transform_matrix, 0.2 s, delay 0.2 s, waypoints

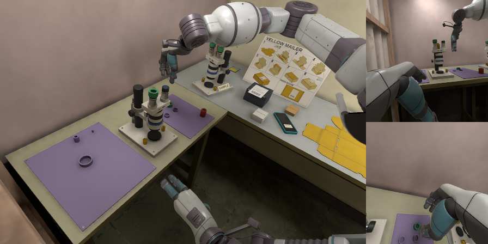R 726 -370 196, 0 0 -100, 75 -66 0, 49, tips 21 23 153, 34 93 155, 9 93 155. L 458 18 30, 32 -60 -73, -89 9 -46, 119, tips 21 14 152, 30 -130 154, 6 -130 154. Base. Camera 402 366 636, 22 -72 -65, -91 -39 13
right matrix: 0.657 0.753 -0.002 0.726 0.753 -0.657 0.004 -0.370 0.002 -0.004 -1.000 0.196; gripper: 0.049; thumb: 0.021 0.023 0.153; index: 0.034 0.093 0.155; middle: 0.009 0.093 0.155
left matrix: -0.338 -0.886 0.318 0.458 -0.796 0.089 -0.599 0.018 0.502 -0.456 -0.735 0.030; gripper: 0.119; thumb: 0.021 0.014 0.152; index: 0.030 -0.130 0.154; middle: 0.006 -0.130 0.154
base: 0.000 0.000 0.000

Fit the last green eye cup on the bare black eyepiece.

right matrix: 0.825 0.566 -0.001 0.729 0.566 -0.825 -0.003 -0.409 -0.003 0.002 -1.000 0.113; thumb: 0.022 0.023 0.153
left matrix: -0.338 -0.885 0.319 0.458 -0.796 0.088 -0.599 0.018 0.502 -0.456 -0.735 0.030; thumb: 0.021 0.013 0.152
base: 0.000 0.001 0.000
